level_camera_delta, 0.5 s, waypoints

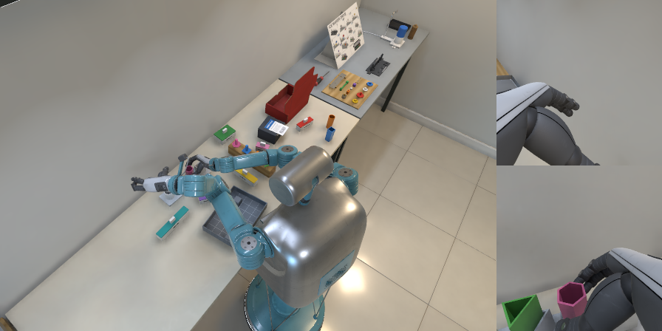R -243 1301 967, -71 66 -24, -32 0 95, 51, tips 15 14 125, 21 79 125, 4 80 125. L -314 955 687, -40 53 75, 88 0 47, 96, tips 15 12 123, 21 -106 124, 4 -106 125. Base. Camera 1381, 3 79 61, 100 -3 0

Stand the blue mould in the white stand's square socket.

R513484504500500500502t500500500i500501500m500501500 L500500500 B500500500
